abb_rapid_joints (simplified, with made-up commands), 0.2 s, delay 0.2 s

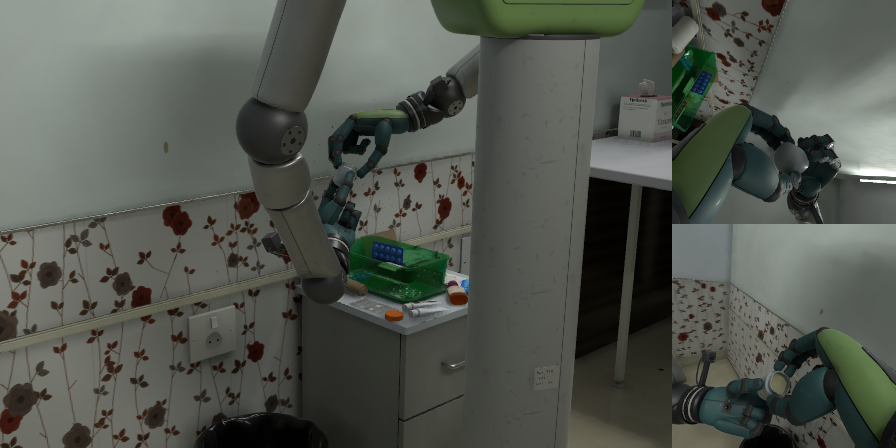R joints 73 15 -127 80 39 21 59, 423 117 319, -30 51 -80, 40 83 38, 29, tips 15 23 124, 24 67 126, 6 67 125, -10 41 61, -22 40 55. L joints 8 20 -62 48 40 79 142, 416 127 294, 31 -48 82, -93 3 36, 26, tips 15 -23 125, 24 -66 126, 6 -63 125, -10 -43 56, -22 -42 51. Camera -1028 581 607, 93 -28 -25, -29 -96 1
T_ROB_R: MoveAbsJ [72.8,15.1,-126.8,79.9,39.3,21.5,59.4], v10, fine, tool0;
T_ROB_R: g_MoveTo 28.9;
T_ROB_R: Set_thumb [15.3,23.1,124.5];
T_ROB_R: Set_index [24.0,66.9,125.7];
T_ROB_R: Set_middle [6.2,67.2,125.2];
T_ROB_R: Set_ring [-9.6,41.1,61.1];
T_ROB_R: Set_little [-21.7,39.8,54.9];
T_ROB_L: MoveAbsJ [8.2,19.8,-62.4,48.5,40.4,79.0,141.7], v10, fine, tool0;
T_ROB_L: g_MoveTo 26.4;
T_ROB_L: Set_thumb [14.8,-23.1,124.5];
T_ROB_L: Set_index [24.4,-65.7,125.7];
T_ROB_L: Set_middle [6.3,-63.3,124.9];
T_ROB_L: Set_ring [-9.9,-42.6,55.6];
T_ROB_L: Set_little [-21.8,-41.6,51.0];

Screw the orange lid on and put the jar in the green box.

T_ROB_R: g_MoveTo 45.6;
T_ROB_R: Set_thumb [15.3,17.1,124.5];
T_ROB_R: Set_index [24.0,77.4,125.8];
T_ROB_R: Set_middle [6.2,76.8,125.2];
T_ROB_R: Set_ring [-9.6,40.0,65.0];
T_ROB_R: Set_little [-21.8,39.8,57.9];
T_ROB_L: g_MoveTo 11.9;
T_ROB_L: Set_thumb [17.9,-49.7,116.4];
T_ROB_L: Set_index [21.7,-49.8,120.7];
T_ROB_L: Set_middle [5.8,-52.4,120.1];
T_ROB_L: Set_ring [-10.0,-42.1,55.7];
T_ROB_L: Set_little [-21.4,-41.6,51.0];
